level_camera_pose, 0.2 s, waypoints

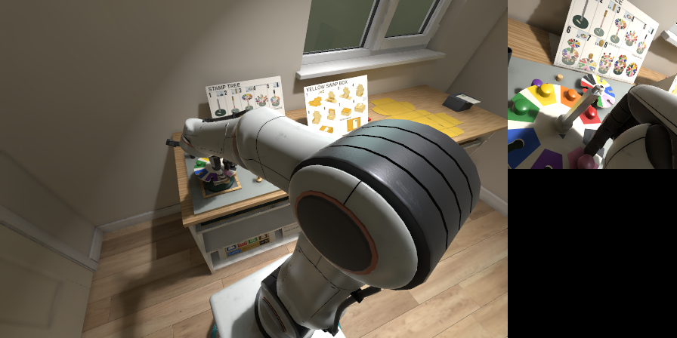R -113 553 525, 0 100 0, 30 0 95, 8, tips 21 44 176, 22 84 178, 9 64 89, -14 60 80, -31 59 72. Camera 688, 0 72 69, 100 0 0
R472638381500600500530500595008t500500500i500500500m500500500r500500500l500500500

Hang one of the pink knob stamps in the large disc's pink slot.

R472638381500600500530500595010t500498500i500502500r500499500l501500500
